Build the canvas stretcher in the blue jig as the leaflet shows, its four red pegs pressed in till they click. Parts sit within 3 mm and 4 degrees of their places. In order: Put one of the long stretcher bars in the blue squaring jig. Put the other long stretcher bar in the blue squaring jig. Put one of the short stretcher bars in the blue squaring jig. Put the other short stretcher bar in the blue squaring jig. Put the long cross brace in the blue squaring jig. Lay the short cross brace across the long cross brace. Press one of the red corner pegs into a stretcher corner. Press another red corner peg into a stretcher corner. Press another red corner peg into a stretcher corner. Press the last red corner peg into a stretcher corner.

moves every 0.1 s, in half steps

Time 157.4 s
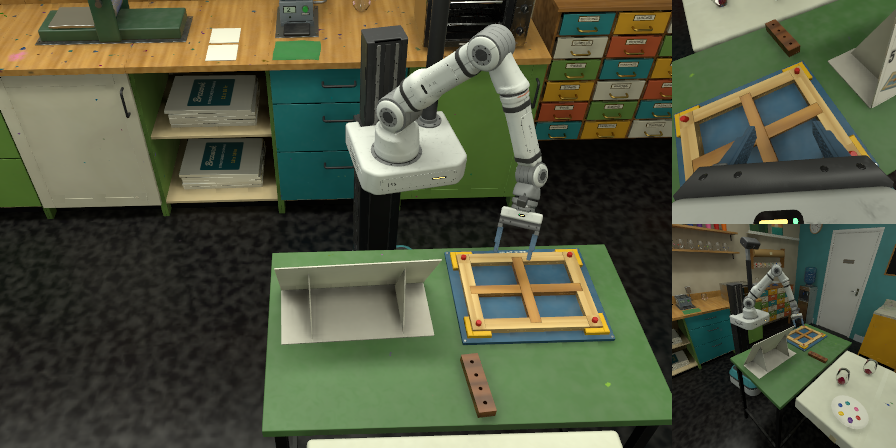C543 R617832565477576440407500536080e596705631

R393482457500522502500
R398484462500520502500
R411484467500520500500
R436488476500518500500
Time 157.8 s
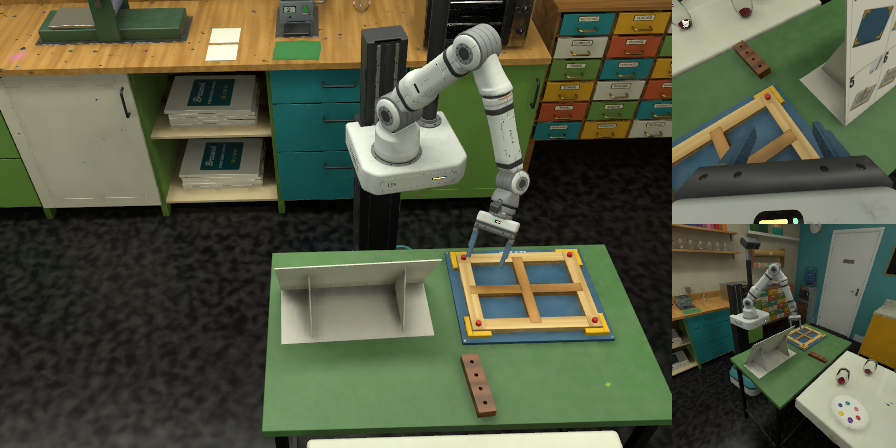C543 R596828557468576444413500549080e586702627

R460494486500512500500
R483498494500506502500
R496498499
hold
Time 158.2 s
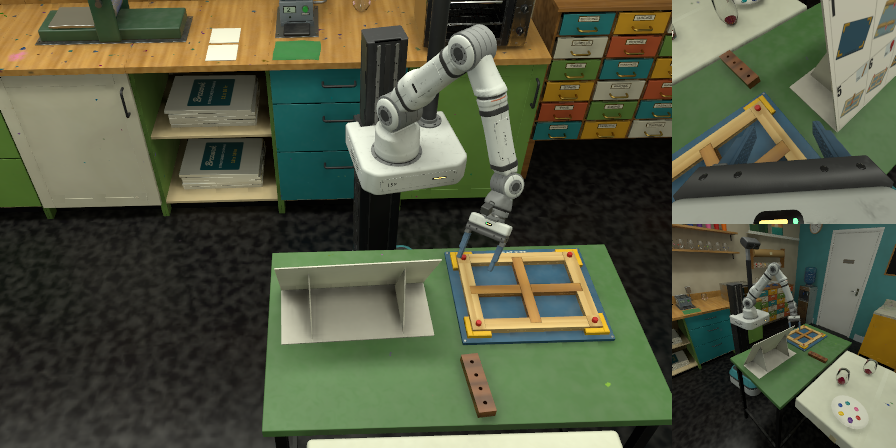C543 R591827555464576446416499554080e583702625

hold
hold
hold
hold
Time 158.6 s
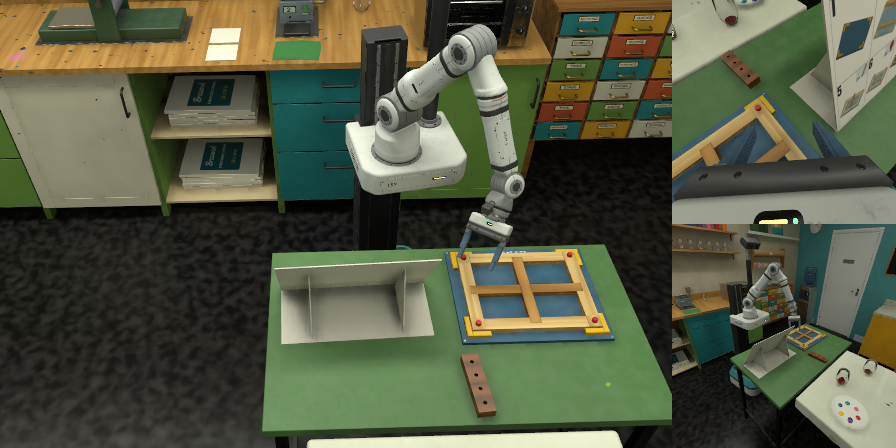C543 R591827555464576446416499554080e584702625

hold
hold
hold
hold
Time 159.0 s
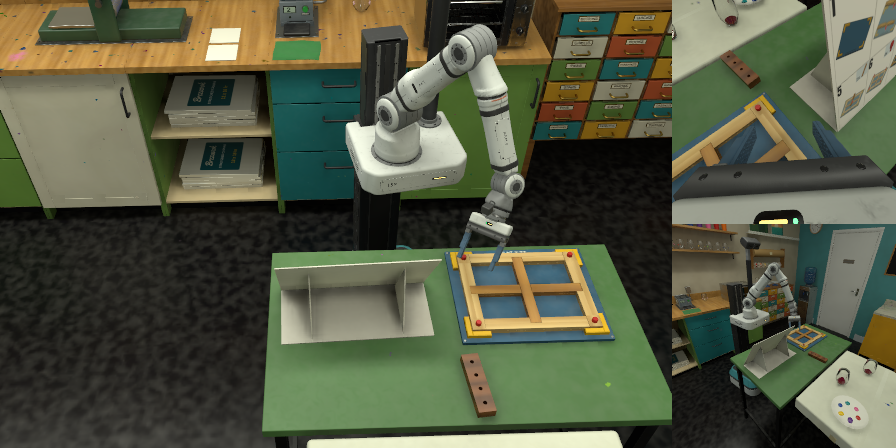C543 R591827555464576446416499554080e584702625

done
